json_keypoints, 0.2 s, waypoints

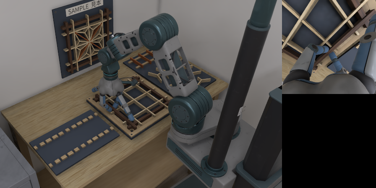R 446 243 838, -5 1 -100, -10 99 1, 7, tips 0 -14 157, 129 0 133, 0 12 158, -129 0 133. Base. Camera -408 785 1759, 59 -49 -64, -60 -80 5
{"arm": {"points": [451.6, 241.9, 957.7, 447.1, 229.2, 837.6, 444.4, 256.5, 838.0], "thumb": [0.0, -14.4, 157.3], "index": [128.9, 0.0, 133.2], "middle": [0.0, 12.1, 157.7], "ring": [-128.9, 0.0, 133.2]}, "base": [0.0, 0.0, 0.000]}

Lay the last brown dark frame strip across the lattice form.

{"arm": {"points": [450.9, 242.0, 958.7, 447.3, 224.4, 838.6, 443.3, 261.4, 839.1], "thumb": [0.0, -18.4, 157.3], "index": [128.4, 0.0, 133.7], "middle": [0.0, 18.5, 157.8], "ring": [-125.9, 0.0, 136.2]}, "base": [0.1, 0.0, 0.001]}
